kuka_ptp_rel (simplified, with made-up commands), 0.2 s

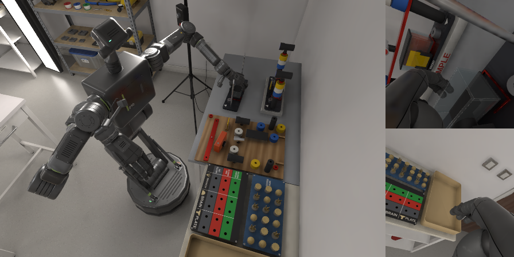R joints 98 64 -48 115 -95 109 -134, 381 -305 450, 0 0 -100, 100 0 0, 96, tips 15 -12 123, 21 106 124, 4 106 125, -13 107 122, -28 104 102. L joints 98 94 -124 104 35 -48 41, 360 600 74, -11 42 -90, -98 -18 4, 66, tips 16 -7 124, 24 -88 126, 6 -88 125, -10 -43 56, -22 -42 51. Torso joints 382. Base. Camera 770 -511 1126, -36 50 -79, 84 54 -5

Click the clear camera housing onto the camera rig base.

L: PTP_REL {A1 -0.30, A2 -0.73, A3 0.05, A4 -1.02, A5 2.20, A6 0.39, A7 -1.53}
L: GRIP(51.5)
